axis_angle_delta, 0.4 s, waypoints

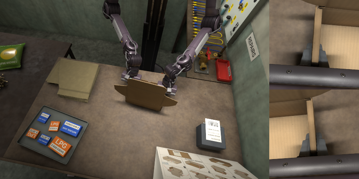R 532 -80 35, 43 -5 -90, -11 -99 0, 10. L 556 129 23, 42 -4 -91, -11 -99 0, 9. Base. Camera 969 8 857, -48 -6 -87, -18 98 3

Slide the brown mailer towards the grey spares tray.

right position: -0.1 0.1 -2.5; rotation: 0.35 0.68 -0.64 1.1; gripper: 0.7
left position: 0.0 -0.3 -0.2; rotation: -0.57 0.02 -0.82 1.1; gripper: 0.8
base: 0.0 0.0 0.0
